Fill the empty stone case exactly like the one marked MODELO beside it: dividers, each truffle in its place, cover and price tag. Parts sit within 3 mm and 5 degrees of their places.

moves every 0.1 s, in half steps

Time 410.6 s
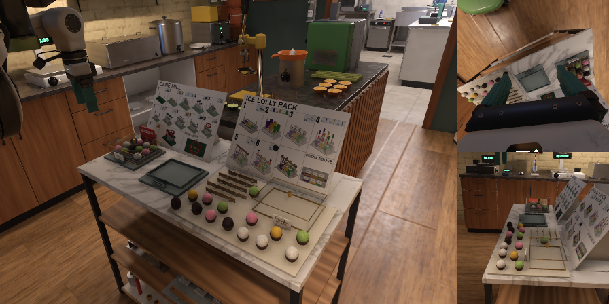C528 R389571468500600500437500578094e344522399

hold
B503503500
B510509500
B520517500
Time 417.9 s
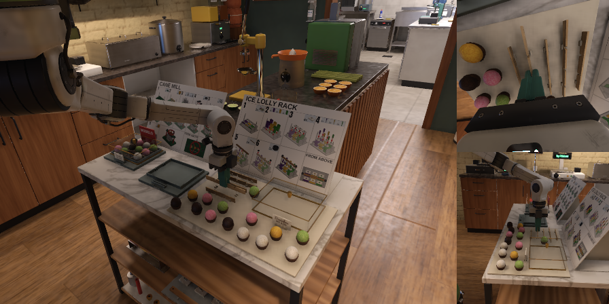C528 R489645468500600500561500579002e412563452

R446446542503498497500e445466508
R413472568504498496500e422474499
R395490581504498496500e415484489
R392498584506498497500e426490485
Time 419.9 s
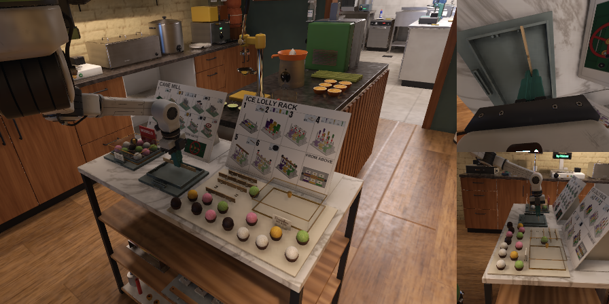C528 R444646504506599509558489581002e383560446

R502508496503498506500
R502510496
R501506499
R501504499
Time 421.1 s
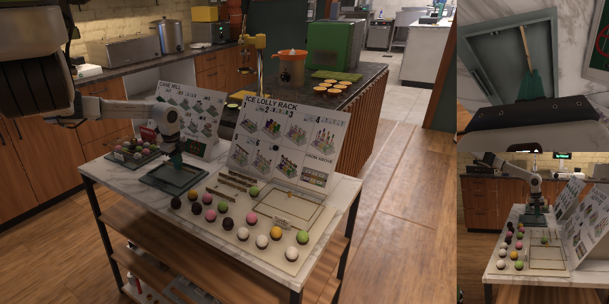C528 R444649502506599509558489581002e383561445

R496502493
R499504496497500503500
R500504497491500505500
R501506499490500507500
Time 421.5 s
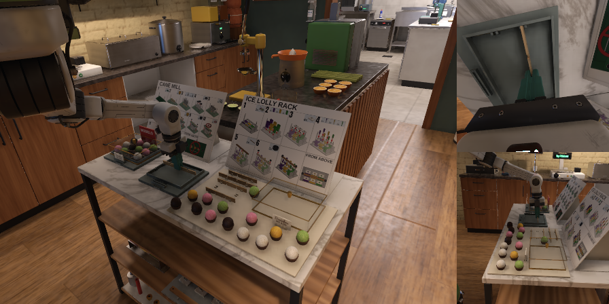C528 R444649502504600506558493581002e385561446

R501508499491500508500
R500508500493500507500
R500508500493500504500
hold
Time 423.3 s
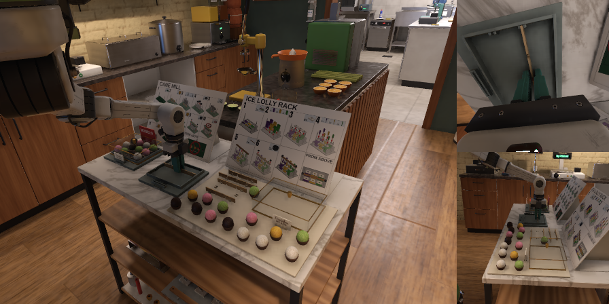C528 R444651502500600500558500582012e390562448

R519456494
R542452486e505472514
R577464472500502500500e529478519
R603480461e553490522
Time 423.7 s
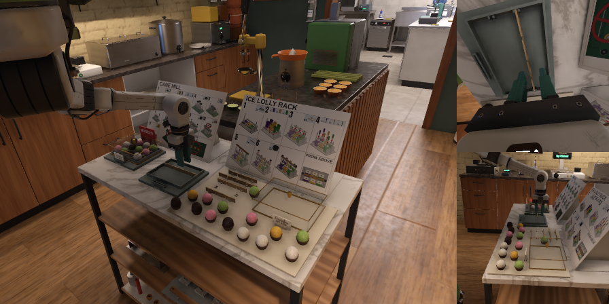C528 R453642499500600500558500581028e392557451

R618492456500502500500
R619496457500502500500
R618500456500504500500
R615504456e587504509
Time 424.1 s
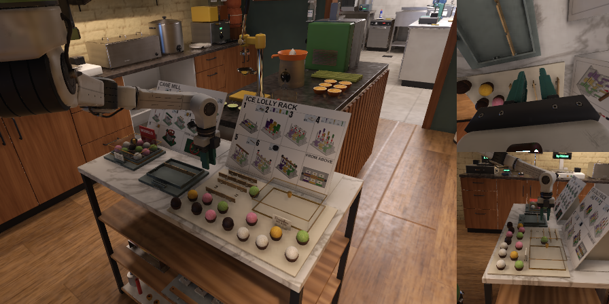C528 R478641490499600500560500580028e408558454

R605510463e585504503
R589514469500502500500e575508498
R559520478e553512495
R532520487
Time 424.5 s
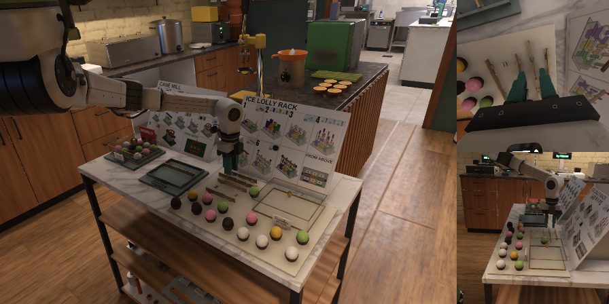C528 R496644483499600500561501579028e424559454

R512512495
hold
hold
hold
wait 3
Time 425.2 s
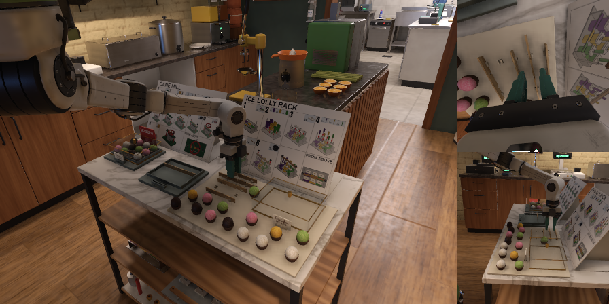C528 R498646482499600500561500579028e426560453

R510516493499500499487
R516532488
R513534488
R506524495
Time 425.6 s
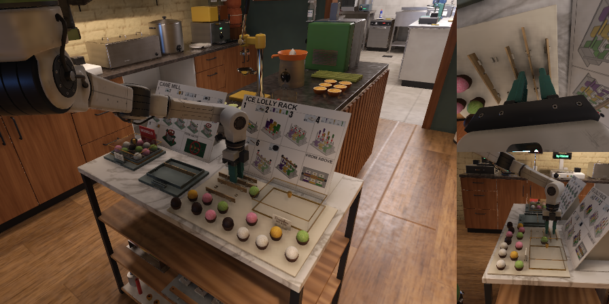C528 R500650481500600499561501579027e428563452

R501512499501500499477
R500506500
hold
hold
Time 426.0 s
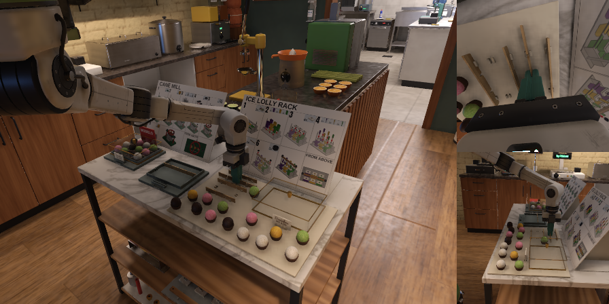C528 R500653480500600500561500579002e429564451

R500490500
R500474500
R496450501
R481436504e468464519
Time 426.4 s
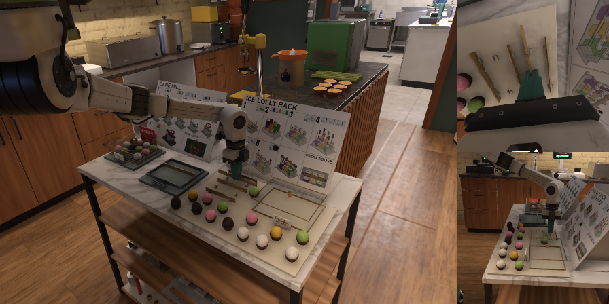C528 R500648480500600500561500579002e427562452

R443446512501500499500e433468516
R403470519501498499500e401480505
R380488524503498497500
R379494525504498496500
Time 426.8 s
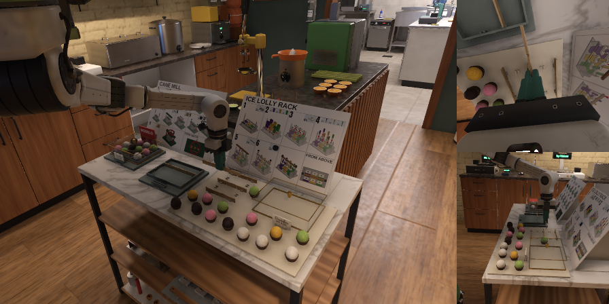C528 R483640484502600502560497580002e408557454

R379500525506498497500
R377500527506498497500e398494472
R379502525503498497500e402490468
R380506524503496497500
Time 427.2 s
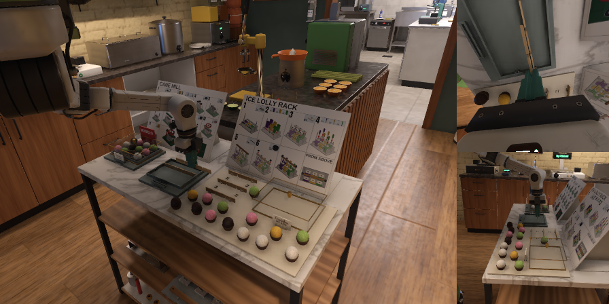C528 R457640490505600506559493580002e385556449

R396518520503498497500
R415528517503498497500
R446530512
R474528505
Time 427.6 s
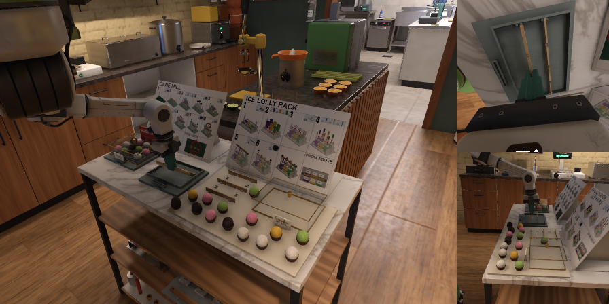C528 R439645494507599508557490581002e374559442

R493518501501500501500
R497506500
hold
hold
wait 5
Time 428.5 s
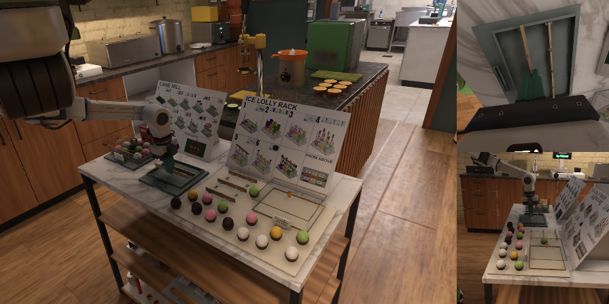C528 R438647494506599508557490581002e374560441

R500500500501500501500
R501502499503500503500
R501504499503500503500
R501506499
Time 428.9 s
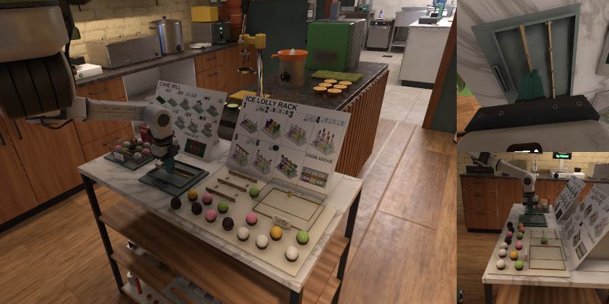C528 R438648494504599510558490581002e374560442

R501504499
R506502497
R506502497499500499500
R501504499497500497500
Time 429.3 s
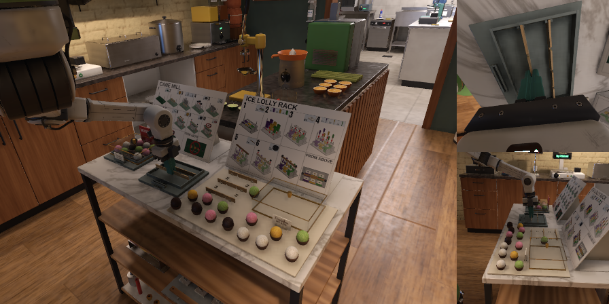C528 R439648494505599509558490581002e375560442

R499504499
R496504496
R496502496
R495502494
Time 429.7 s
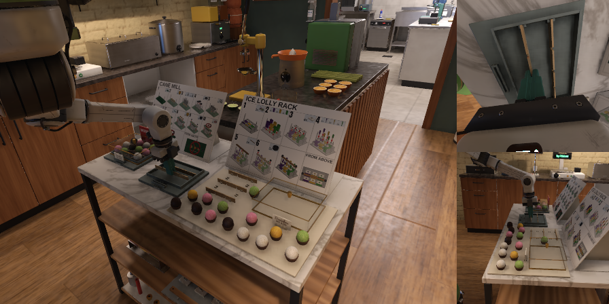C528 R438649493506599508557490581002e374561441

R496502496
R496502496
R497502497496500501500
R499504499491500505500
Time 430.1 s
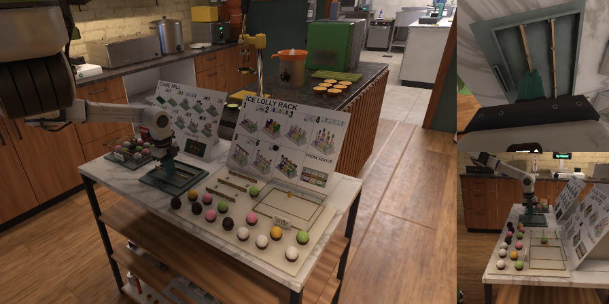C528 R438649493506600507558491581002e374561441

R500506500490500507500
R501506501491500505500
R501506501491500505500
R500506500494500505500
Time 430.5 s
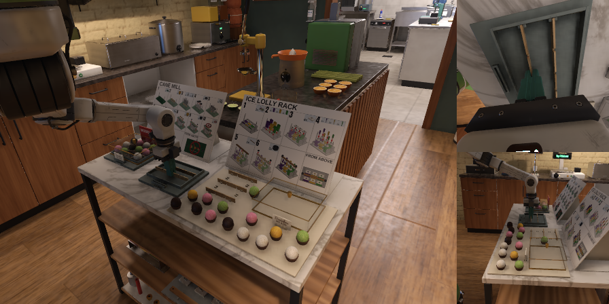C528 R438651494501600501558499582002e378561443

R500506500
R500502500499500501500
hold
hold
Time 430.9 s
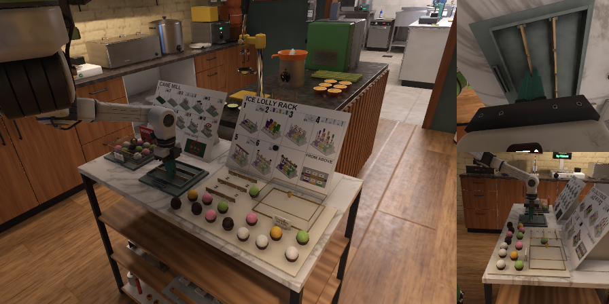C528 R438651494500600500558500581002e380561444

R500502500
R500504500500500500510
hold
hold
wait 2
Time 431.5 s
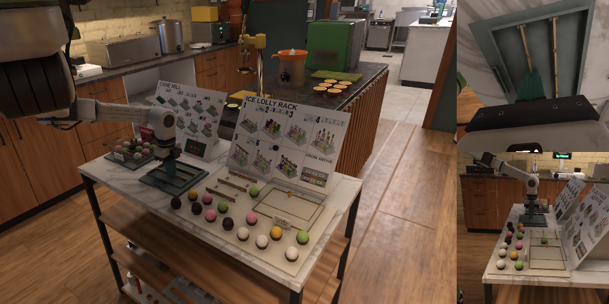C528 R438652494500600500558500582002e380562444

hold
hold
hold
hold
hold
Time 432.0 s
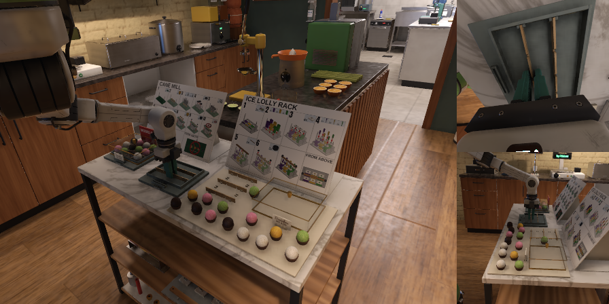C528 R438652494500600500558500581012e380562444

R500486500e496486504
R501470499500500500516
R515458489
R535454476
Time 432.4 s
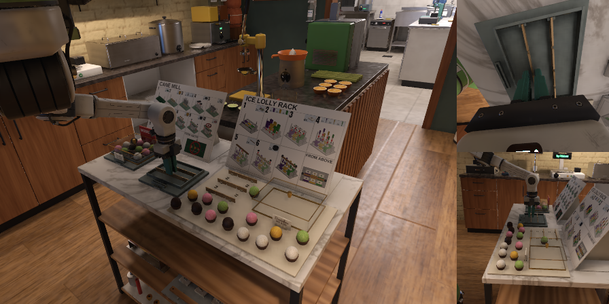C528 R439647493500600500558500582012e379558445

R564462457500502500500
R587478438e531492518
R599492430500502500500
R601496430500504500500
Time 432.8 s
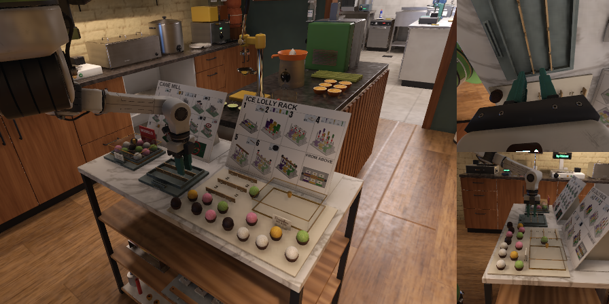C528 R456641481500600500559500581028e384556448

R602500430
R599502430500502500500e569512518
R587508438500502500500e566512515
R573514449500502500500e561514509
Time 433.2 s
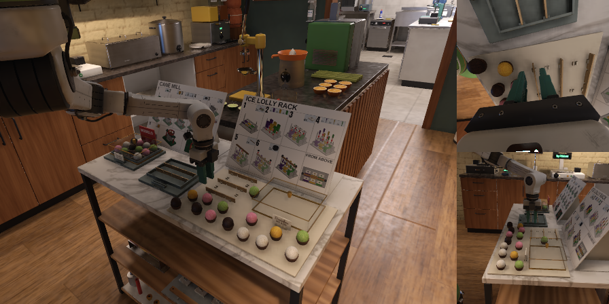C528 R474642468500600500560500580028e398559451

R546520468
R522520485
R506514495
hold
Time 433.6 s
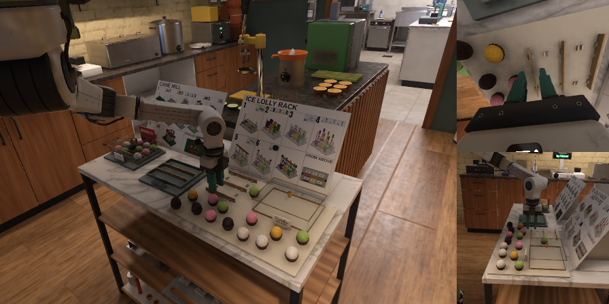C528 R482646462500600500561500579028e404562451

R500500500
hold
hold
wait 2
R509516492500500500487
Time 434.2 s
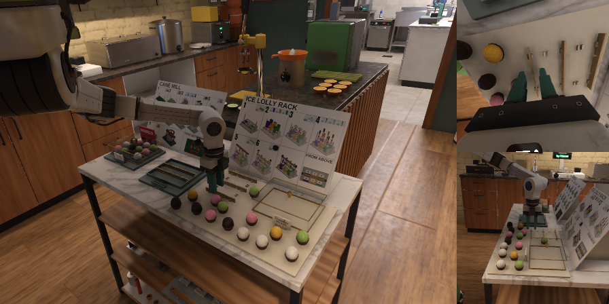C528 R482646462500600500561500579028e404562451

R517532486
R515534489
R506524497
R501516499500500500477
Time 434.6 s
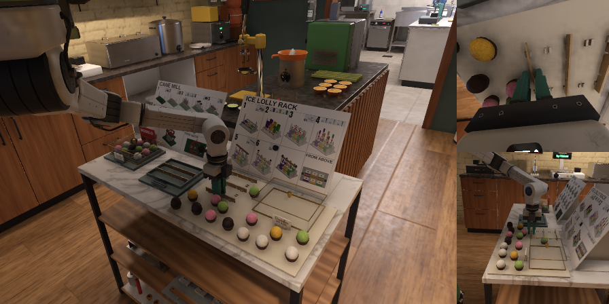C528 R485653460500600500561501579011e407566450

R500508500
hold
hold
R500488500
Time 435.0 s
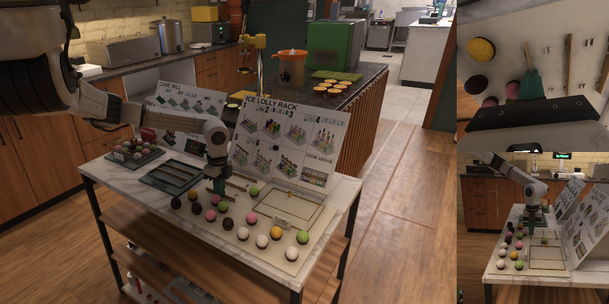C528 R485653460500600500561500579002e408566450

R499472501
R496450504501494499500
R487438509500484500500
R465450527500462500500e463476504
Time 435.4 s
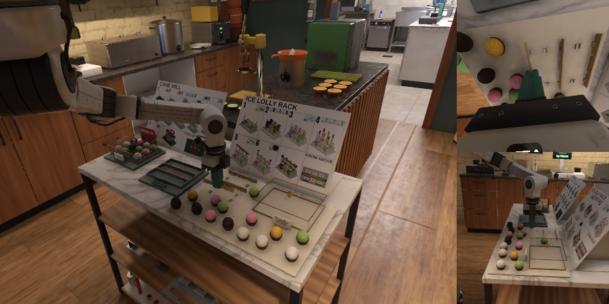C528 R483642462500600500554500584002e404562451

R445472546500442500500e449488495
R432488556500432500500e444500487
R430494557500430500500e448504483
R429498558500430500500e454504483
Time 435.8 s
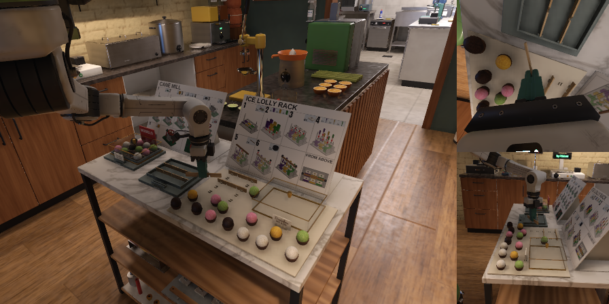C528 R469640474500600500507500600002e394561449

R429500558500430500500
R430500557500430500500
R430500557500430500500
R430504557500430500500
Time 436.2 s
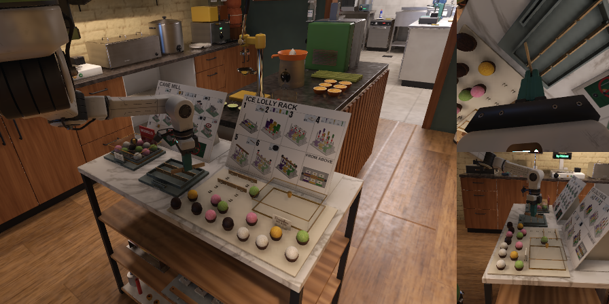C528 R454640486500600500457500590002e385563445

R430508557500432500500e479504489
R439516552501438501500e488504492
R448522543501446501500e495510491
R467526526500462500500e502514493
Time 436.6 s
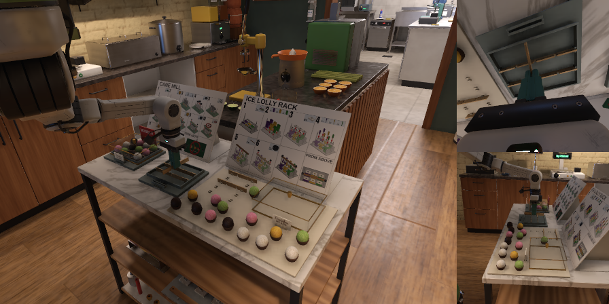C528 R442644497500600500423500564002e382565443

R484524512500476500500
R496514504
hold
R500498500500500500500
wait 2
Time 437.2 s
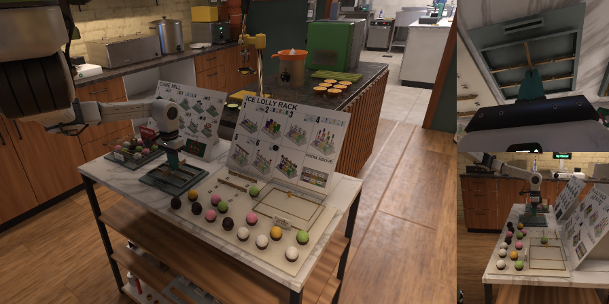C528 R441646498500600500419500558002e383566443

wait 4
R500504500497500503500
R500508500493500504500
R501510499
R500508500499500501500
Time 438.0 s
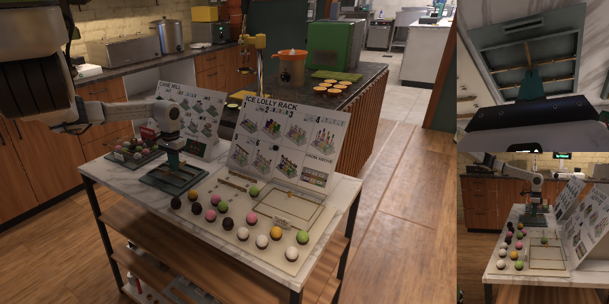C528 R441648498498600497418500558002e385567444

R501504501
R504502504
R503504503503500497500
R500506500507500496500
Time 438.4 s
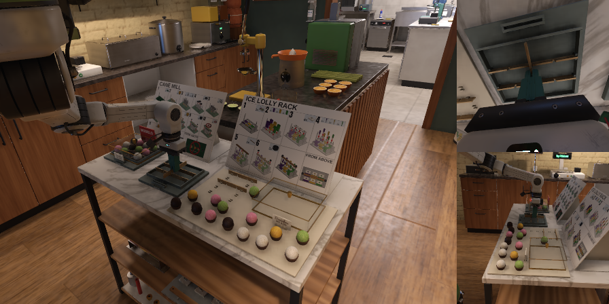C528 R441649498498600497419500558002e386567444

R500508500
R499508499503500497500
R499508499
R499508499500500500500
